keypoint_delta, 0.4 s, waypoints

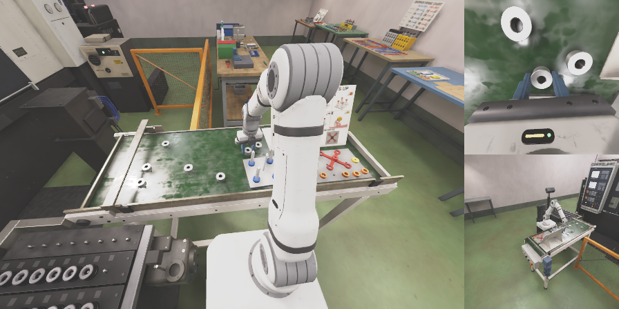R 81 576 545, 0 100 0, 97 0 24, 39. Base. Head -6 48. Camera 597, 0 74 67, 100 0 0

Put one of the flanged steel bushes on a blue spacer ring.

R500460500538500510462500492
